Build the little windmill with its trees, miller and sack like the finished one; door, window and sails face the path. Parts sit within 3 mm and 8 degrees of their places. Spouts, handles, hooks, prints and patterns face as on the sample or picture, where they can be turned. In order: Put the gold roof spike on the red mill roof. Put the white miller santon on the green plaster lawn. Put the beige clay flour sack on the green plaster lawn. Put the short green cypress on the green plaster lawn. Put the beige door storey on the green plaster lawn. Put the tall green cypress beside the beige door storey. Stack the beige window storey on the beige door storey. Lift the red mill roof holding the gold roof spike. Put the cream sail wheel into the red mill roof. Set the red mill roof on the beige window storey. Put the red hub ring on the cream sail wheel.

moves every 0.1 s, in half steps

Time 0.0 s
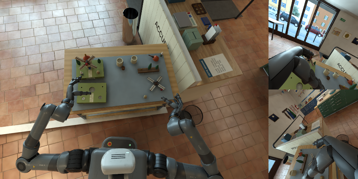C569 R579711317462536585590536525096t517487622i529606624m506607625r482607621e627714206 L442716334568548555560507420096t517513622i529394624m506393625r482393621e375737226

hold
R500496500 L500496500
R500484500e500484500 L500484500e500484500
R500468500e500466500 L500468500e502468499
R500456500e500456500 L500456500e500456500
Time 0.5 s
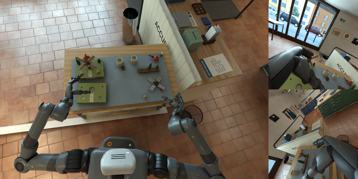C569 R579706317462536585590536525096t517487622i529606624m506607625r482607621e627710207 L442711334568548555560507420096t517513622i529394624m506393625r482393621e375733226

R502448499e500454503 L499448498e498452504
R502452499e500458503 L500452500e498456504
R500458500e501460502 L500458500e500460503
R498462501e500462500 L500462500e500462500
R498464501e500464500 L500464500e500464500
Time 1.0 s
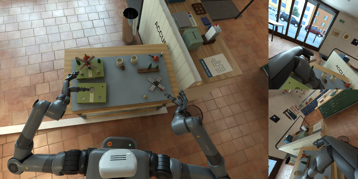C569 R579694317462536585590536525096t517487622i529606624m506607625r482607621e628699207 L442698334568548555560507420096t517513622i529394624m506393625r482393621e375722226

R499468498e500466500 L502466499e502466499
R499464498e500464497 L500464500e502462499
R500466500e500462497 L500466500e500462497
R500476500e499468496 L500476500e501470494
hold
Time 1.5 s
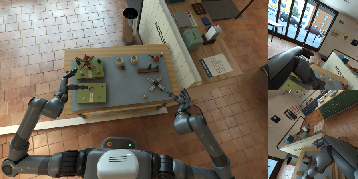C569 R579685317462536585590536525096t517487622i529606624m506607625r482607621e627689207 L442690334568548555560507420096t517513622i529394623m506393625r482393621e375712226

hold
hold
R501498502
hold
hold
L502498499500500497500
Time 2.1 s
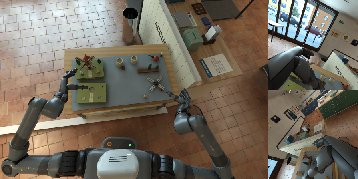C569 R579686317462536585590536525096t517487622i529606624m506607625r482607621e627689207 L442691334568548555560507420096t517513622i529394623m506393625r482393621e375712226

L508494497500502490500
L515488496498504481500e500498500
L519482495497506470500e499494496
L522476493495508461500e499498493
L523470490493508452500e501500494
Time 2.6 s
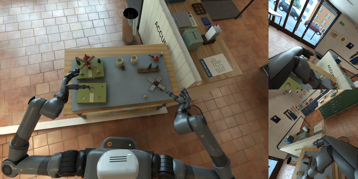C569 R579686317462536585590536525096t517487622i529606624m506607625r482607621e627688206 L446686332580532551556492418096t517513622i529394623m506393625r482393621e375712225

L521460488492508443500e499500493
L517450489491508433500e501502492
L509440493488508423500e501500492
L496432495485508415500e501500492
L479426499482508408500e501502492
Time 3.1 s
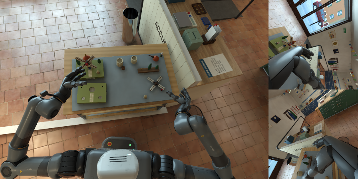C569 R579686317462536585590536525096t517487622i529606624m506607625r482607621e627688206 L450669330587478544530454417096t517513622i529394623m506393625r482393621e375711223

L458422505479506398500e501502489
L436424512475504390500e501500489
L412432520473502384500e501500489
L388444529470502374500e501500489
L378462529470502369500
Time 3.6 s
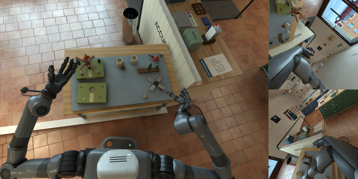C569 R579686317462536585590536525096t517487622i529606624m506607625r482607621e627689206 L428648334529421554462439431096t517513622i529394623m506393625r482393621e375711220

L388480521469506372500
L406492512474512376500
L418504508476514377500e501498489
L422516507478514378500e499488483
L426526506481512378500e499488483
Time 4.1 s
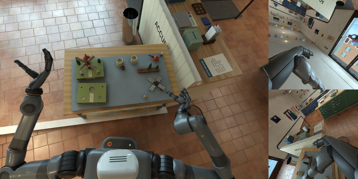C569 R579686317462536585590536525096t517487622i529606624m506607625r482607621e627689206 L398648338451453574415505447096t517513622i529394623m506393625r482393621e375710216

L432534507484512378500e500494487
L439542507487510379500e500492487
L445548504490504379500e500494487
L453552501492500382500e500492487
L459556499494496388500e500490487
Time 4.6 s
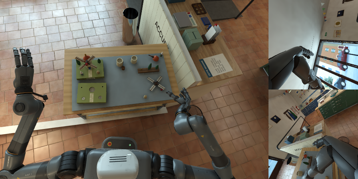C569 R579686317462536585590536525096t517487622i529606624m506607625r482607621e627688206 L381663340446528579465578449096t517513622i529394623m506393625r482393621e376708212

L465556497495492392500e500494490
L469558496498488396500e501494494
L472556494498484403500e500492487
L475556491499482410500e501494489
L481554489499478417500e501494494
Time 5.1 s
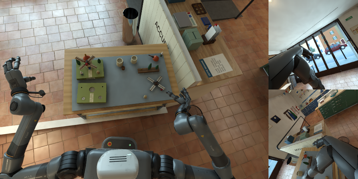C569 R579686317462536585590536525096t517487622i529606624m506607625r482607621e627688206 L374680338485564575550571449096t517513622i529394623m506393625r482393621e376706210

L486550488498476426500e499492493
L487546487497476434500e499490493
L490544487497476441500e500492497
L492540486496478450500e501496494
L493536488495480458500e499494493
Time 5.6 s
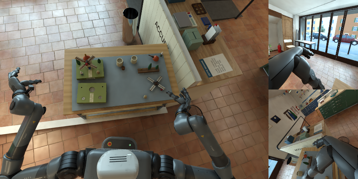C569 R579686317462536585590536525096t517487622i529606624m506607625r482607621e627688206 L372693334510566574590525465096t517513622i529394623m506393625r482393621e376705208

L494530489496482465500e499494496
L497522490498484471500e500496500
L498516491498488478500e500496497
L498512494497492487500
hold
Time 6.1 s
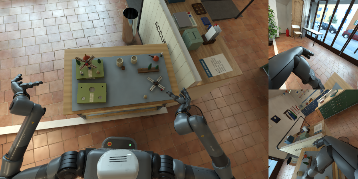C569 R579686317462536585590536525096t517487622i529606624m506607625r482607621e627688206 L371699332517564575597501478096t517513622i529394623m506393625r482393621e376704207

L500502500
L500500500500500500500
hold
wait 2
R496500501501500504500
R486502501501498512500
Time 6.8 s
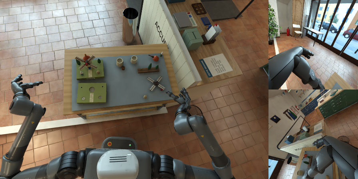C569 R578686317461535585589538525096t517487622i529606623m506607625r482607621e627688207 L371700332517564575598500478096t517513622i529394623m506393625r482393621e376704207

R472502504501494524500
R460500503503492536500
R450500504501492547500e499498506
R438496502499492561500e502500503
R433490501498492572500e501502507
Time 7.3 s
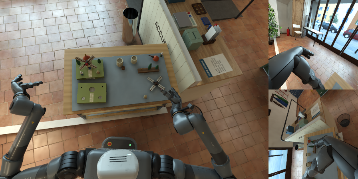C569 R564684318445513582562572531096t517487622i529606623m506607625r482607621e628689208 L371699332517564575598500478096t517513622i529394623m506393625r482393621e376704207

R429482500494494583500e502502509
R429474497489496597500e501504507
R434464496482498607500e501504507
R443454498474502616500e501504512
R455444504467504627500e500502513
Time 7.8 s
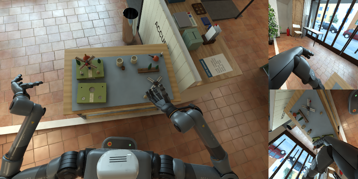C569 R547674318454472584471595516096t517487622i529606623m506607625r482607621e628689211 L371700332517564575598500478096t517513622i529394623m506393625r482393621e376703207

R470438510459506633500
R492436519453508638500
R512438529448510642500
R533446540445512644500
R554456550441514649500
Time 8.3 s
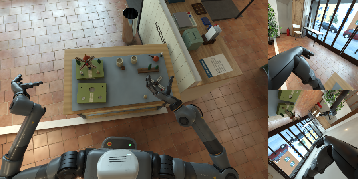C569 R551658326499488599400494498096t517487622i529606623m506607625r482607621e629688214 L371700332517564575598500478096t517513622i529394623m506393625r482393621e376704207

R571472559443516648500
R586492565445518644500e502512516
R601514568447524644500e501504512
R609536565451530639500e500500510
R610556557456534630500e500504510
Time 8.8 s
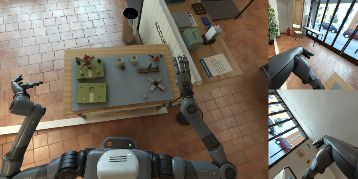C569 R576663343498542591484410541096t517487622i529606623m506607625r482607621e629689217 L371700332517564575598500478096t517513622i529394623m506393625r482393621e376704207

R608572548463540619500e500504513
R607588536467546611500e499500511
R598594522470550599500e499498511
R591600510473552586500e501494507
R581598500476552574500
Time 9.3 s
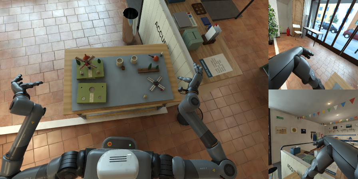C569 R603688350485558580577456546096t517487622i529606623m506607625r482607621e629690220 L371699332517564575598500478096t517513622i529394623m506393625r482393621e376704207

R568590490479548562500
R556580484482544549500e499498508
R544566481485538537500e499490506
R534554481488532530500e501490502
R523538484490524520500
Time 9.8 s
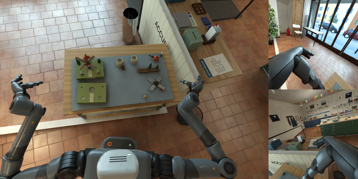C569 R616708346489563577598497517096t517487622i529606623m506607625r482607621e629689221 L371700332517564575598500478096t517513622i529394623m506393625r482393621e376704207

R513524490495514509500
R505510496498506504500
hold
hold
B499500498
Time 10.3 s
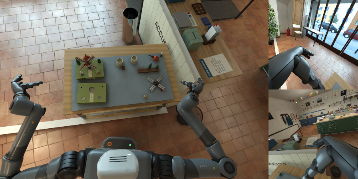C569 R617710345490564576599500513096t517487622i529606623m506607625r482607621e629689221 L371700332517564575598500478096t517513622i529394623m506393625r482393621e376704207

B492500488
B480501471
R503496490 L504496495 B468501453
B460502442
R503496485 L503494488 B456503436
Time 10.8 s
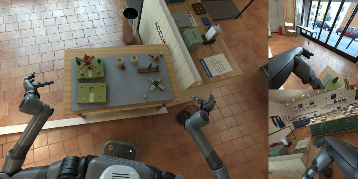C569 R634710311502564577600500498096t517487622i529606623m506607625r482607621e628689193 L389699335528564571593500464096t517513622i529394623m506393625r482393621e376704210

B455503434
B457503439
B464502451
B473501464
R499500506 B484501481
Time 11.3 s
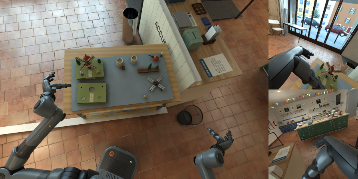C569 R649709262516564575598500479096t517487622i529606623m506607625r482607621e619690145 L413699334541564565584500446096t517513622i529394623m506393625r482393621e376704216

R500502510 L499502506 B496500491
B507500489
B515500475
L505504509 B522499458
R506504498 L507500502 B528499444
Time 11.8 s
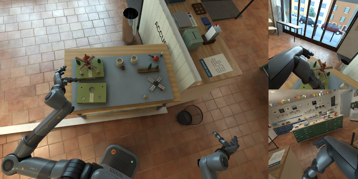C569 R658709256523564573595500470096t517487622i529606623m506607625r482607621e618689140 L429700347547564561579500439096t517513622i529394623m506393625r482393621e381704228

B533498436
L508498501 B537498431
R503500500 L504500502 B540497426
B540497426
R502500499500502500500 B538497428
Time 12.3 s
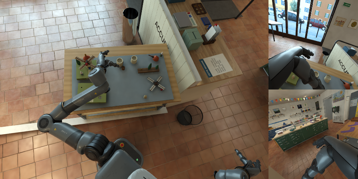C569 R685710226542564564584500445096t517487622i529606623m506607625r482607621e614690125 L489700376561564546560500420096t517513622i529394623m506393625r482393621e409704273

R500500497 B536497435
R498498497500500500500 B533498441
B527498453
B521499463
L493500501 B513499476
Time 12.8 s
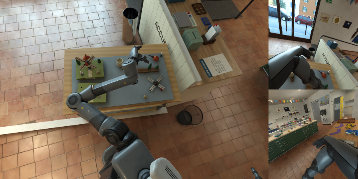C569 R699710202553565555572500430096t517487622i529606623m506607625r482607621e609689116 L536700386569565533544500410096t517513622i529394623m506393625r482393621e439704303

R494498499 L492498499 B505499492
R493496501 L489496496 B502499504
B503499513
B505499522
L504504505 B508500531
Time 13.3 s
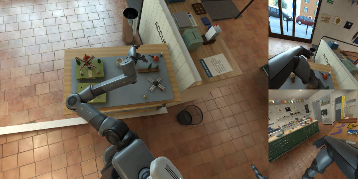C569 R700709210552564557574500433096t517487622i529606623m506607625r482607621e613689119 L529699387568564536547500412096t517513622i529394623m506393625r482393621e440704303

R505504506 B511500539
L500502503 B513500547
L496500501 B514500554
B516500562
R498498501500498500500 L497500500 B518501568
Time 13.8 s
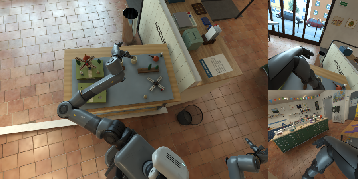C569 R702709250540564566586500448096t517487622i529606623m506607625r482607621e633688142 L501699391560564548563500422096t517513622i529394623m506393625r482393621e429704292

B520501574
L500502503 B521501579
B521501582
R497500502 B521502585
B523502586
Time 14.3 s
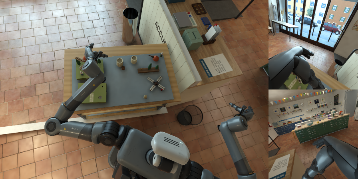C569 R691710310518564574597500476096t517487622i529606623m506607625r482607621e656688185 L457700386543564563583500444096t517513622i529394623m506393625r482393621e418704270

B523502585
B522502583
B521502582
B521502578
B520502573
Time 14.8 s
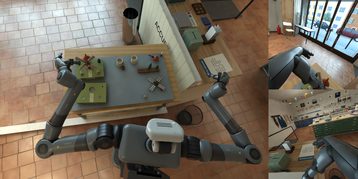C569 R661710364495564576600500506096t517487622i529606623m506607625r482607621e665688235 L415700367522564573596500471096t517513622i529394623m506393625r482393621e412704245

B518502567
R502498499 B517501561
L502498499 B515501554
R503500498 B513501547
B511501540
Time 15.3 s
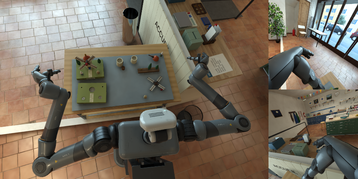C569 R631710396479564574596500527096t517487622i529606623m506607625r482607621e662689273 L390700347506564576600500492096t517513622i529394623m506393625r482393621e414704226

L502500499 B509501530
R500500497 L501500502 B506501521
R503500498 B504501512
R505500496 L503498500
R503500498500502500500
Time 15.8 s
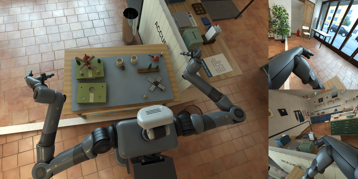C569 R622710404475565572594500533096t517487622i529606623m506607625r482607621e659689285 L384700342502564577600500498096t517513622i529394623m506393625r482393621e415704220

L502498499
hold
hold
B500500500
Rm500498500
Rm500481499r501490501
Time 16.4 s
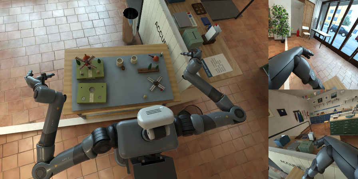C569 R623710404476565572595500532096t517487622i529606623m506606625r482607621e659689285 L384700342502564577600500498096t517513622i529394623m506393625r482393621e415704221

Rm500456486r504458495
Ri500499500m500444464r505437468
Rm500457457r504447448
Rm500480468r501475453
Rr500495475
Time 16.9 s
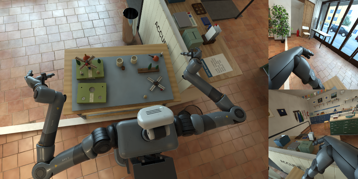C569 R623710404476565572595500532071t517487622i529605624m506544581r487540572e659689285 L384700342502564577600500498096t517513622i529394623m506393625r482393621e415704221

Rm500498493r500500492
Ri500499501m500500495r500500497
R497504500t500506502i499489502 L506502501500502500500
R490508497t500511502i498483502 L514508505500504500500
R478520497500502503500t500512501 L531518511500510500500
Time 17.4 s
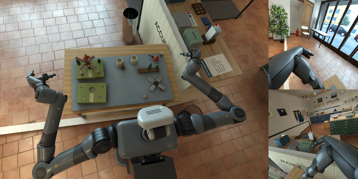C569 R621711403476564572595500532057t517495624i528592626m506544575r487540567e659688286 L387701342503564577600500495096t517513622i529394623m506393625r482393621e415704220

R464534495501504504500t500512500i499490499e496496521 L552528518500516500500
R451546492501504504500t500510499i499491499e498538530 L571538526502522499500
R440556491501504507500t500512500i499490500e489590541 L587548534502528499500
R434562490501506507500t500513500i499488500e479624542 L594550536500530500500
R433562491501506507500t500512500i499488500e462634539 L597552536499530498500
